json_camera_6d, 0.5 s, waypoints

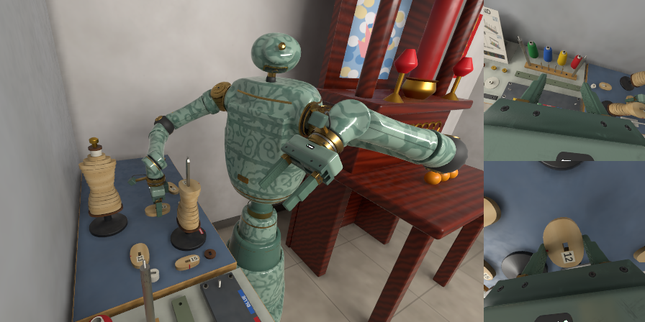R -343 194 1000, -9 90 42, -44 -41 80, 66. L 68 61 474, -71 70 -11, -51 -40 76, 67. Base. Camera 1485, 8 -91 -42
{"right": {"position": [-0.343, 0.194, 1.000], "rotation": [-0.895, 0.115, -0.432, -0.438, -0.414, 0.798], "gripper": 0.066}, "left": {"position": [0.068, 0.061, 0.474], "rotation": [-0.486, -0.589, -0.645, -0.514, -0.404, 0.757], "gripper": 0.067}, "base": [0.000, 0.000, 0.000]}

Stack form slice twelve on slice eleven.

{"right": {"position": [-0.343, 0.186, 0.990], "rotation": [-0.674, 0.261, -0.691, -0.735, -0.337, 0.588], "gripper": 0.062}, "left": {"position": [0.068, 0.061, 0.474], "rotation": [-0.486, -0.589, -0.645, -0.514, -0.404, 0.757], "gripper": 0.067}, "base": [0.000, 0.000, 0.000]}
